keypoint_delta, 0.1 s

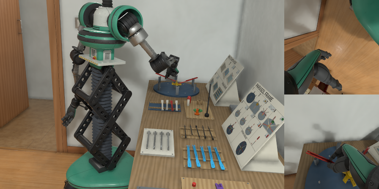R 210 583 2091, -38 89 24, 56 1 83, 0, tips 15 37 125, 16 58 125, 7 45 63, -10 42 56, -22 42 51. L -556 938 1981, -60 51 -62, 1 -76 -65, 96, tips 15 12 123, 21 -106 124, 4 -106 125, -13 -107 122, -28 -104 102. Base. Camera 1426, 1 33 94, 100 -4 0

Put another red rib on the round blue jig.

R499502499502501502502501502t501509497i501492497m500499500r500500501l501500500 L500500500t500500500 B500500500
